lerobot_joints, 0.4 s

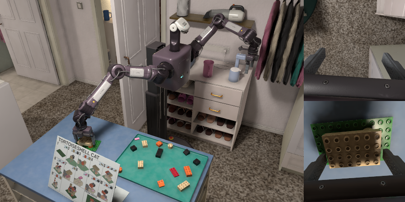R joints 56 130 -131 63 -30 46 109, -190 -720 884, 1 0 -100, 93 38 1, 108. L joints -30 147 32 89 -78 47 125, 492 322 1138, 0 0 -100, 0 100 0, 110. Torso joints 707. Base. Camera 883 -1458 2036, -48 67 -57, 82 57 -3
{"right_j1.pos": 56.3, "right_j2.pos": 129.7, "right_j3.pos": -131.4, "right_j4.pos": 62.5, "right_j5.pos": -30.3, "right_j6.pos": 46.0, "right_j7.pos": 108.6, "right_grip.pos": 98, "left_j1.pos": -29.6, "left_j2.pos": 147.5, "left_j3.pos": 32.0, "left_j4.pos": 88.8, "left_j5.pos": -77.7, "left_j6.pos": 47.4, "left_j7.pos": 125.3, "left_grip.pos": 100, "t1.pos": 707.2, "forward.pos": 0.0, "left.pos": 0.0, "turn_left.pos": 0.0}

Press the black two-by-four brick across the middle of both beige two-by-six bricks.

{"right_j1.pos": 53.6, "right_j2.pos": 130.9, "right_j3.pos": -128.9, "right_j4.pos": 63.7, "right_j5.pos": -31.0, "right_j6.pos": 47.1, "right_j7.pos": 108.4, "right_grip.pos": 98, "left_j1.pos": -29.7, "left_j2.pos": 147.4, "left_j3.pos": 32.0, "left_j4.pos": 88.8, "left_j5.pos": -77.6, "left_j6.pos": 47.3, "left_j7.pos": 125.2, "left_grip.pos": 100, "t1.pos": 707.3, "forward.pos": 0.0, "left.pos": 0.0, "turn_left.pos": 0.0}
